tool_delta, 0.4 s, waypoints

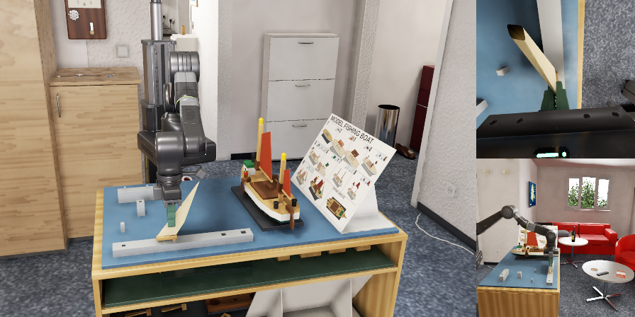R -172 619 1128, 0 100 0, 26 0 -97, 1. Base. Camera 713, 1 35 94, 100 -3 0

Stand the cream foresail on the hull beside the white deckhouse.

R512487456500500500499 B500500500
